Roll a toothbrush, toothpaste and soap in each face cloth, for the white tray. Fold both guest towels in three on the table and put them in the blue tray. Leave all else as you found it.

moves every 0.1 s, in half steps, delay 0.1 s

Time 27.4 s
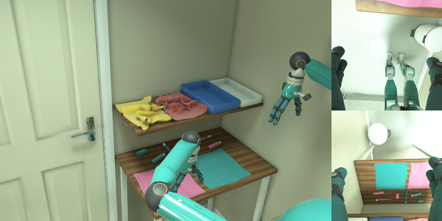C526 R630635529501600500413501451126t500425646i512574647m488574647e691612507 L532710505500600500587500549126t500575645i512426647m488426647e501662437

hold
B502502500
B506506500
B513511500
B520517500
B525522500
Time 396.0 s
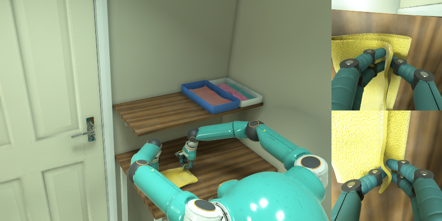C526 R537745584490597520453477585000t500495646i512507647m488506647e607662543 L491745560493597522453477585000t500508647i512491648m488495647e484669475

hold
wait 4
R496508507 L495508509
R493516512 L490514517
R492520514 L489518519
R493514512 L492514516
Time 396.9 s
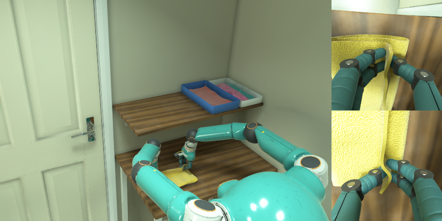C526 R536747586490597520453477585000t500495646i512507647m488506647e605664543 L490747562493597522453478585000t500508647i512491648m488495647e487671477

R495508504 L495508509
R499504502
hold
hold
hold
R497498505502500501500t500530480 L497498505502500501500t500467479i500528485m500525486
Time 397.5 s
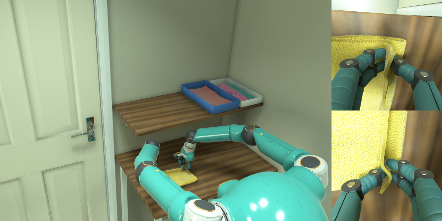C526 R536748587490597520453477585000t500495646i512507647m488506647e603666541 L489748564493597522453477585000t500508647i512491648m488495647e490673478

R494496510503500502500t500518488i500485492m500486492 L494496510503500502500t500479487i500517490m500514491
R494494510507500504500t500494497i500506498m500507498 L494494510507500504500t500502496i500496496m500493497
R494492510510500506500t500477500i500520500m500521500 L494494510510500506500t500520499i500482498m500479499
R493490512512500507500t500474500i500523500m500524500 L493490512512500507500t500523500i500480499m500477500
R493490512512500507500i500519501e507482504 L493488512512500507500t500520501i500483501
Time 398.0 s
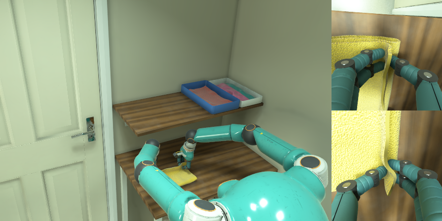C526 R534747589487596525453472584007t500488644i512512646m488512646e604665542 L487747566490596527454472584008t500513644i512486646m488487646e489672478

R494488515512500507500t500492500i500508500m500508500 L492488514513500505500t500508500i500493500m500492500
R492484514512500507500t500499500i500502500 L494486515513500505500t500501500m500498500
R493480512513500505500 L493480512512500507500
R495476509513500505500 L495474509512500507500
R499472502510500506500 L499472502511500504500
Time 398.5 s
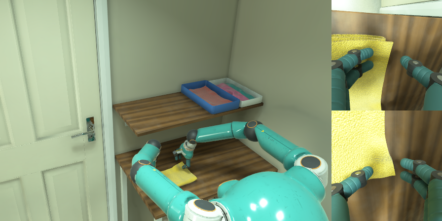C526 R532744593481592535455461580043t500469645i512529647m488529646e605661543 L485744569485592536456461580042t500531645i512471646m488471646e486670476

R502470497509500505500 L503472495510500503500
R503480495 L503480495
hold
L500500500
hold
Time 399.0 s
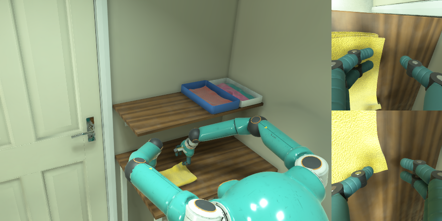C526 R532738593478588542457453577042t500470645i512529647m488529646e609656544 L485737569481588543457453577042t500530645i512471646m488471646e481666473

hold
hold
hold
R501498503
hold
hold
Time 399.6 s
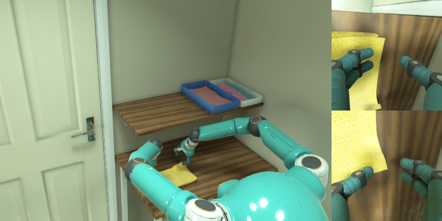C526 R532737593478588541457453577042t500470645i512529647m488529646e609656544 L485737570481588543457453577042t500530645i512471646m488471646e481666473

hold
R504500481496500500500 L514498485495500497500
R509498461488500500500 L529496471490502494500
R511494455485500498500 L535494465488504493500
R512498453483500497500 L536500463488504493500
R513510447480500495500e508492502 L539510458485502491500
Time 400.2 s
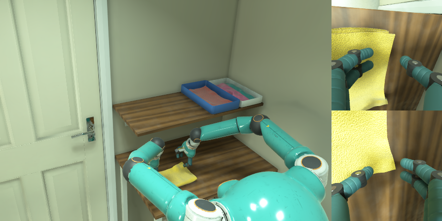C526 R534737587479591535457459580042t500470645i512529647m488530646e611655545 L490737564485591538457459580042t500530645i512471646m488471646e479664472

R515522439477502491500 L547520453479502488500
R516526435476502490500 L550526451478504487500
R515526437476502490500 L547526456479504488500
R509514461485500494500 L530516474486502492500
R504504486 L511504490
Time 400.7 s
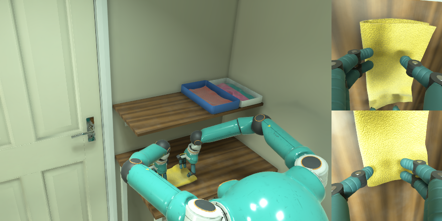C526 R538742571486598517456479587042t500470645i512529647m488530646e613655545 L502742552495597523456478587042t500530645i512471646m488471646e478665471

hold
L500500500
R499500502
hold
R502512497501500498500 L501514498497500501500
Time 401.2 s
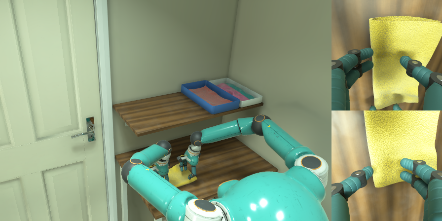C526 R538742569486598514455481587042t500470645i512529647m488530646e613656545 L504742551497598520456480588042t500530645i512471646m488471646e479666471

R503534490502500492500 L507536497495498501500
R504544489503500490500 L508544495493498503500
R503532495501498494500 L504532498495500501500
R500518500 L500518500496500500500
R500516500498500499500 L500516500497500498500
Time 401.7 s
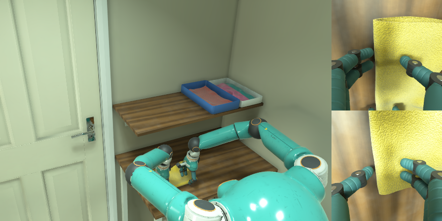C526 R539749567491598516454482587042t500470645i512529647m488530646e610659545 L505750550495599516455484588042t500530645i512471646m488471646e482670473

R500514500 L500512500
L500506500498500499500
hold
Rm500499500
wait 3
R500502500
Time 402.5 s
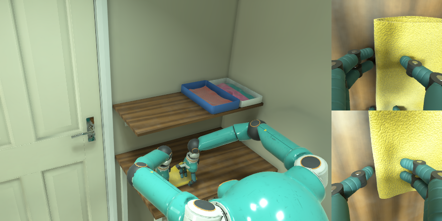C526 R539752567492599515454483587042t500470645i512529646m488529646e609661544 L505752550497599514455486588042t500530645i512471646m488471646e483671474

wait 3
Rt500504500i500495500m500495500 L500502500t500495500i500504500m500505500
R500502500
Rt500504500m500495500 L500504500t500495500i500504500m500505500
Rt500504500i500495500m500495500 Lt500495500i500504500m500505500
Rt500504500i500495500m500495500 Lt500495500i500504500m500505500
R500504500t500504500i500495500m500495500 L500502500t500495500i500504500m500505500
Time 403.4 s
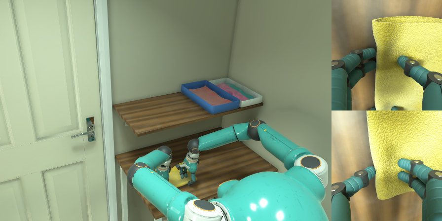C526 R539752567492598515454483587033t500474645i512525647m488525647e609661544 L505752550497599514455486588032t500526646i512475646m488476646e483672474

Rt500504500i500495500m500495500 Lt500494500i500504500m500505500
Rt500504500i500495500m500495500 Lt500494499i500504500m500505500
Rt500504501i500494500m500494500 Lt500493499i500505500m500505500
Rt500504500m500494499 Lt500498499m500506500
Rt500505500i500493499m500493499 Li500505500m500506499
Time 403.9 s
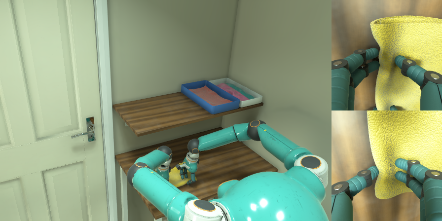C526 R539752568492598515454482587024t500479646i512521647m488521647e609661544 L505752550497599514455486588023t500521646i512480647m488481647e483672474

Rt500506499i500493499 Li500505500m500507499
Rt500506499i500493499m500494499 Lt500499500i500505500m500507499
Rt500506499i500498499m500494499 Lt500499500i500505500
Li500506500m500506500
Rt500501500i500497499m500498499 Li500505500m500506500
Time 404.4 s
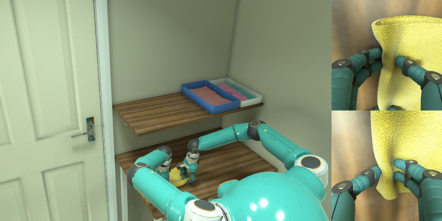C526 R539752567491598516454482587017t500484646i512519648m488518647e609661544 L505752550497599514455486588019t500523646i512485647m488487647e483672474

Rt500504498i500494498m500495498 L497502501i500506500m500506500
Rt500507497i500491498m500493498 Li500506500m500507499
Rt500509496i500490497m500491497 Li500506500m500508499
Li500506499m500507499
Rt500505498 Li500507499m500506499
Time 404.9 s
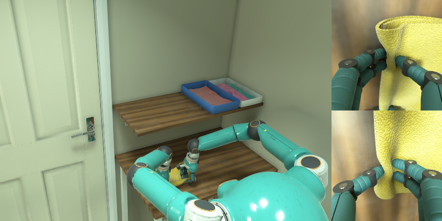C526 R539752567491598515454482587011t500488644i512516646m488516647e609661544 L505752550497599514455486588012t500522646i512492647m488494647e483672474

Li500502499m500502499
R503504499 Lt500494498i500504498m500504498
Lt500490497i500506497m500506497
Lt500489497i500507497m500507497
Lt500490497
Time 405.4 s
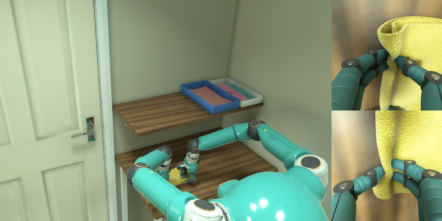C526 R539752567491598515454482587009t500489644i512515646m488516646e609661544 L505752550497599514455486588008t500522646i512496646m488497647e483672474

hold
R503492499e498488499 L498492499m500507497
R502476501e502478501 L497476501502500501500
R500458504e506470501 L496456502505500503500
R497444505 L495444504
R496428507502500501500 L496428507503498502500
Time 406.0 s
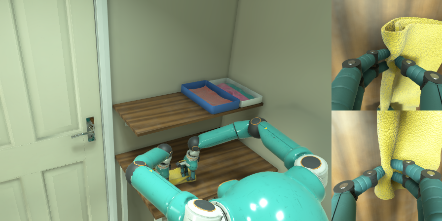C526 R539749567492599515454483587007t500489644i512513645m488514646e609657544 L505749550496599515456485588005t500520645i512497646m488497647e481669473

R496420507503500502500 L496422507503498502500
R501412503503500502500 L499414502503500502500
R504408493503500502500e520440498 L504408493503500502500
R508404486 L510404487503500502500
R513402482504500500500 L511402481503500502500e487438483
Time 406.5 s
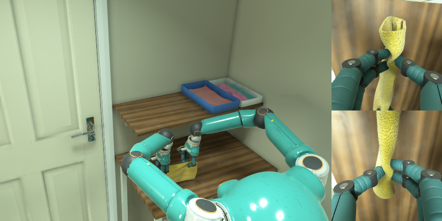C526 R538725568490598518454479586007t500489644i512513645m488513646e614644544 L504725551494598519456480587005t500520645i512497646m488497647e478656471

R511428486 L509428485503500502500e492452486
R506470494 L504468493
hold
hold
hold
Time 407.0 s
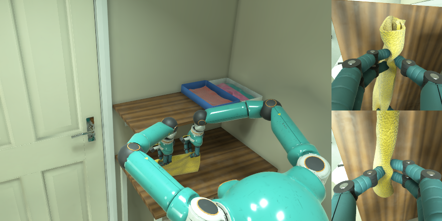C526 R540710565490597520454477586007t500489644i512513645m488513646e618635543 L506711548492597522456477587005t500520645i512497646m488498647e476647469

hold
hold
hold
hold
R500500500
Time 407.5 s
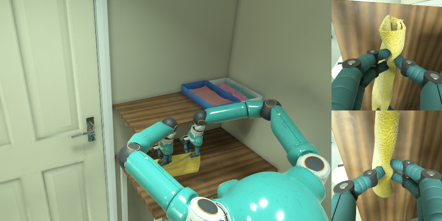C526 R540710566490597520454477586007t500489644i512513645m488513646e618635543 L506710548492597522456477587005t500520645i512497646m488498647e476647469

hold
hold
hold
hold
hold
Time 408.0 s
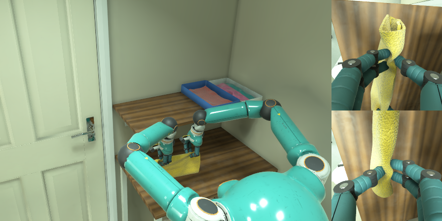C526 R540710566490597520454477586007t500489644i512513645m488513646e618635543 L506710548492597522456477587005t500520645i512497646m488498647e476647469

hold
hold
hold
hold
hold
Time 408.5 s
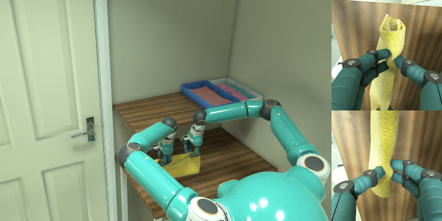C526 R540710566490597520454478586007t500489644i512513645m488513646e618635543 L506710548492597522456477587005t500520645i512497646m488498647e476647469

hold
hold
hold
hold
hold
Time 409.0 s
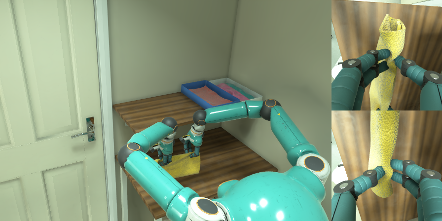C526 R540710566490597520454478586007t500489644i512513645m488513646e618635543 L506710548492597522456477587005t500520645i512497646m488498647e476647469

hold
hold
hold
hold
hold
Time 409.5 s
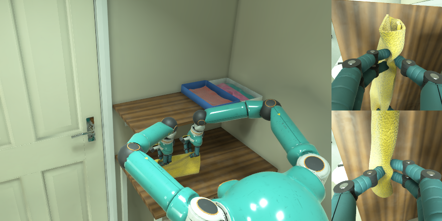C526 R540710566490597520454478586007t500489644i512513645m488513646e618635543 L506710548492597522456477587005t500520645i512497646m488498647e476647469

hold
hold
hold
R507456492502502504500 L506456494503500502500
R512412484506502506500 L511412486507502504500
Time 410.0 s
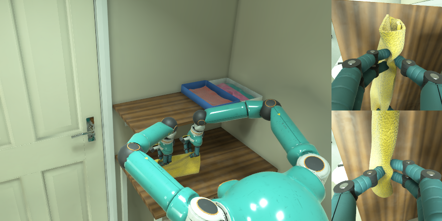C526 R540710566490597520454478586007t500489644i512513645m488513646e618635543 L506711548492597522456477587005t500520645i512497646m488498647e476647469

R515390479508502507500e535438484 L513390482508502507500
R515400479506502506500e530444481 L513400482506502506500
R511400486508502507500 L509400489508502507500
R510398487508504507500 L507398492509504508500
R510404487509506505500 L506404494508506507500
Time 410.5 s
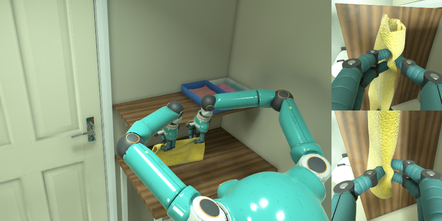C526 R543684561484595527458469585007t500489644i512513645m488513646e627621539 L509684545488595529459469586005t500520645i512497646m488498647e476633464

R510400487508506507500 L506400494509506508500
R511400486508504507500e520454475 L506400494509504508500
R510402487508504507500 L508404495509504508500
R510412487509506505500 L507412497509504508500
R509420489509506508500 L505420499511506509500
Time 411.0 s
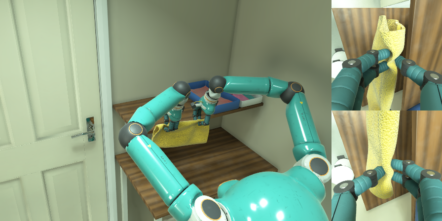C526 R546658558479592534464460584006t500489644i512513645m488513646e632610533 L510658543483591537466459585005t500520645i512497646m488498647e480621461

R509428489509506508500 L504428498511506509500
R509428489508506507500 L505428499511506509500
R509428489508506507500e510470476 L505426499509504508500
R508428491509506508500 L505430499509504508500
R508430491509506508500 L504432500511506509500
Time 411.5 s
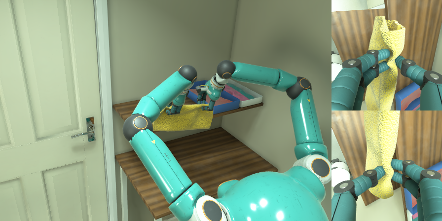C526 R548637555475587543471451583006t500489644i512513645m488513646e635603528 L512637543478586547473449582005t500520645i512497646m488498646e484612458

R505432491508506507500 L502432504513506510500
R505434491507506509500 L500432504513504510500e519470488
R504440493508504507500 L501440503511504509500e520472491
R503460495506502506500 L502462501508502507500
L500486500
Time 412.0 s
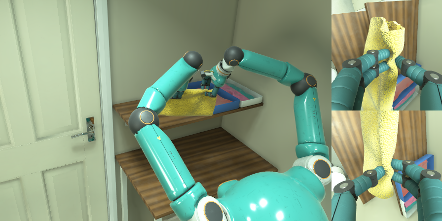C526 R550619553472582550479444580006t500489644i512513645m488513646e636597523 L512619544474578556482439577005t500520645i512497646m488498646e488605455

L498502503500500500500
hold
L500500500
hold
hold
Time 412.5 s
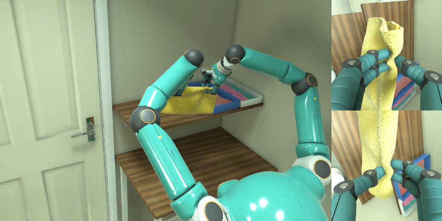C526 R550617553471581551480443580006t500489644i512513645m488513646e636597522 L512618544473578557483438576005t500520645i512497646m488498646e489604455

B504501493
B512502478
B519502463
R498502508498500499500 B522502457
R500502507 B518502465
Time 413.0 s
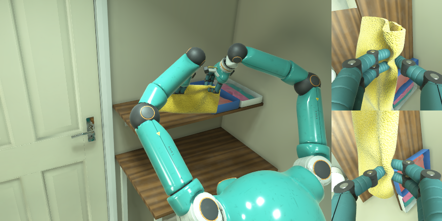C526 R553617556473581553484442580006t500489644i512513645m488513646e639597522 L516617549475577559486437577005t500520645i512497646m488498646e488604464

B509501482
hold
B500500500
B501500498
B502500495
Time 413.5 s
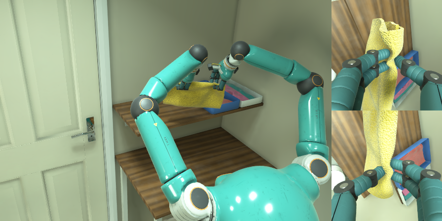C526 R560617563477581554490443581006t500489644i512513645m488513646e642597523 L522617559480577560492437578005t500520645i512497646m488498646e487604475

B503501493
B505501491
B505501490
B505501490
B506501489
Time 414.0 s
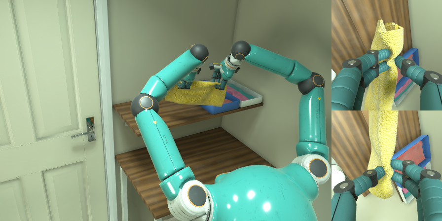C526 R562617566479581555492443582006t500489644i512513645m488513646e643597523 L524617563482577561494437578005t500520645i512497646m488498646e487604479

B507501487
B507501485
B508501485
B508501484
B508501484
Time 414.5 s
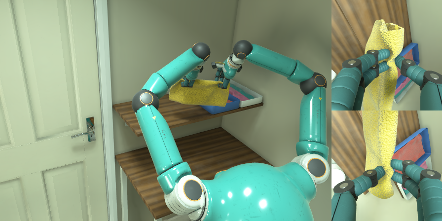C526 R567617570482581556497443582006t500489644i512513645m488513646e645597523 L528617569485577561498438578005t500520645i512497646m488498646e488604487

B509501483
B509501483
B509501482
B509501482
B509501482
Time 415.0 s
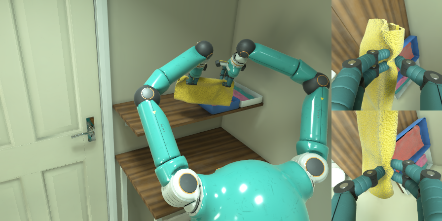C526 R573617575485581557502443582006t500489644i512513645m488513646e648597523 L535617577489577562503438578005t500520645i512497646m488498646e489604497

B509501483
B509502483
B509502483
B508501483
B508501484
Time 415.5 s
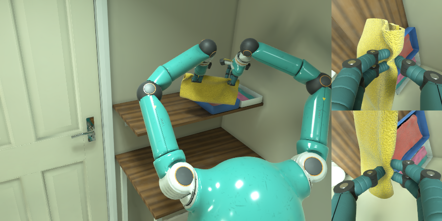C526 R579617580489581557507443582006t500489644i512513645m488513646e651597523 L541617584493577563508438578005t500520645i512497646m488498646e490604507

B507501485
B507501486
B507501487
B506501488
B505500489
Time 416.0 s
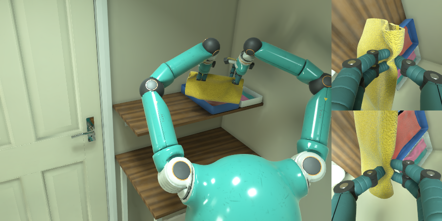C526 R585617583492581558511443581006t500489644i512513645m488513646e653597522 L547617589496577563512438577005t500520645i512497646m488498646e492604516

B505500491
B504501492
B503501494
B503500495
B502500496
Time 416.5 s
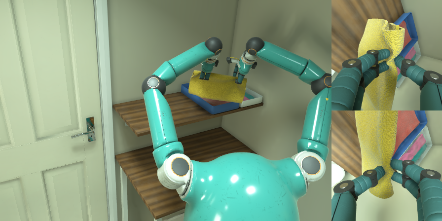C526 R589617585494581558514443581006t500489644i512513645m488513646e655597522 L551617592499577563515438577005t500520645i512497646m488498646e493604521

hold
hold
hold
hold
hold
